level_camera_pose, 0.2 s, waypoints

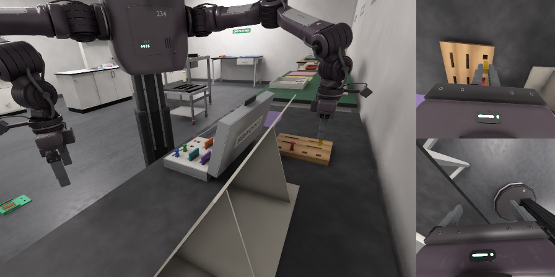R -404 294 474, 0 100 0, -49 0 87, 110. L 359 289 619, 0 100 0, -53 0 -85, 12. Base. Camera 388, -2 42 91, 100 5 0
R399574368500600500451500587110 L590572405500600500447500415012 B500500500

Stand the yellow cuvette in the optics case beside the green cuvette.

L585561405500600500453500412000
